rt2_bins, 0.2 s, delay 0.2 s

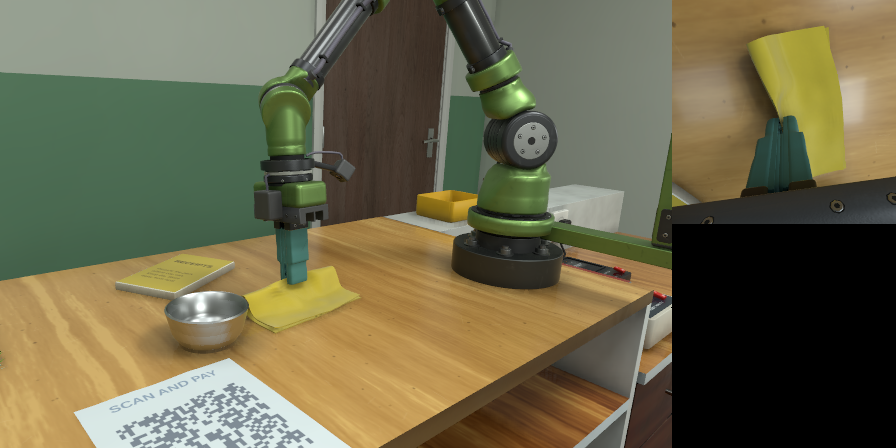R 352 -101 38, -1 11 -99, -8 99 11, 2. Camera 731 423 264, -63 -74 -24, -76 65 3

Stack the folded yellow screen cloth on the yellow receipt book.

0 140 106 130 128 127 145 245
